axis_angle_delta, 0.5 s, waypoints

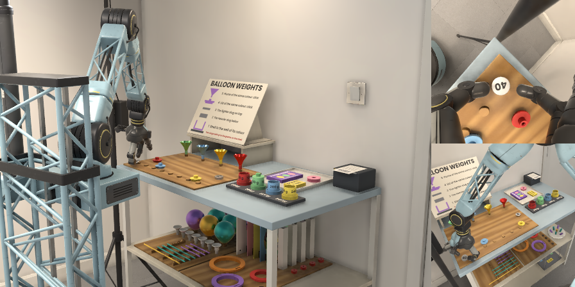R 665 381 27, 11 21 -97, 89 41 19, 45, tips 0 -35 158, 30 124 157, 0 34 160, -30 124 157. Camera -1037 -1296 584, 79 57 -20, 58 -81 -1

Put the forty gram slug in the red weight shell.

position: 0.1 -0.1 -1.0; rotation: -0.02 0.01 1.00 0.5; gripper: 3.5; thumb: 0.0 0.6 0.0; index: 0.0 0.0 0.1; middle: 0.0 -0.5 0.0; ring: 0.0 0.0 0.0
